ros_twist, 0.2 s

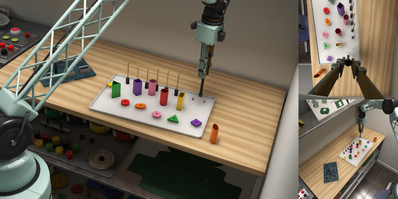R 875 -381 1048, 2 0 -100, 99 -13 2, 26. Base. Camera -691 -732 1987, 76 29 -57, 40 -91 7

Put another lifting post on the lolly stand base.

twist: {linear: {x: -0.119, y: 0.157, z: 0.103}, angular: {x: 0.00, y: -0.02, z: 0.58}}
gripper: {position: 0.000}
cmd_vel: {linear: {x: 0.000, y: 0.000}, angular: {z: 0.00}}
